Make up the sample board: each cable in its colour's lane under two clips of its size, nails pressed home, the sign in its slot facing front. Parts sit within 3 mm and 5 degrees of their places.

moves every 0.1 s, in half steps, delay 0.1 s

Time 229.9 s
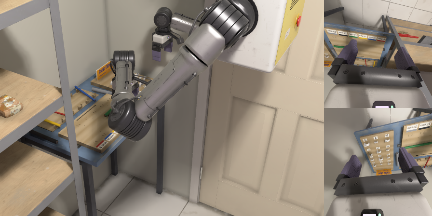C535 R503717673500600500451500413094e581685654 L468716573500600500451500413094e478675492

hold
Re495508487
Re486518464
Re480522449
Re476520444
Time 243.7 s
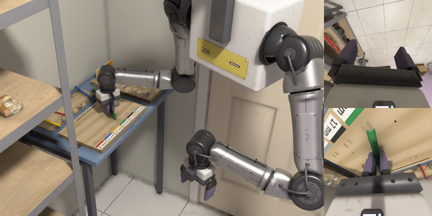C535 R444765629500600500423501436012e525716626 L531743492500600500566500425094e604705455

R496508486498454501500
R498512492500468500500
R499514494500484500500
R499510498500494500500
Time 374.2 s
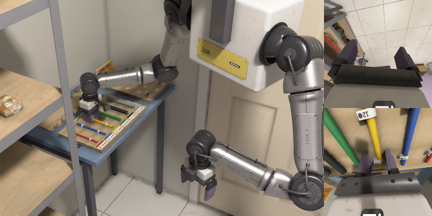C535 R426769619500600500452500412036e505711636 L532743492500600500566500425094e604706455

R498498501500500500464
hold
hold
hold
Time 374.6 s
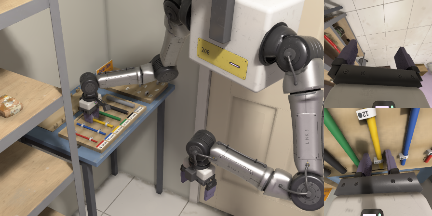C535 R426768619499600500452500412033e506711636 L531743492500600500566500425094e604706455

hold
hold
hold
R500496500
R500492500
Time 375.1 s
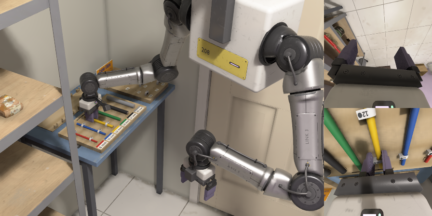C535 R426768619499600500452500412021e506711636 L531743492500600500566500425094e604706455

hold
hold
R500506500
R502514499
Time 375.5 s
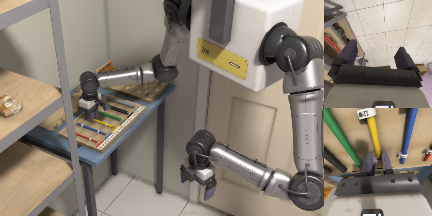C535 R426767619499600500452500412021e506711637 L531743492500600500566500425094e604706455

R506520499
R509522499
R512528500
hold
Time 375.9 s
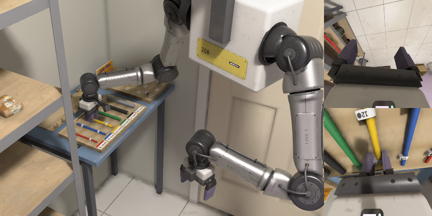C535 R426769619499600500452500412021e506711636 L531743492500600500566500425094e604705455

R507514500
R503500501
R502498499
R500498500501500497500
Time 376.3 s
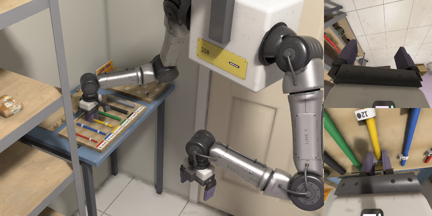C535 R426769619499600500452499412021e506712636 L531744492500600500566500425094e604706455

hold
hold
R500498500500500500514
hold
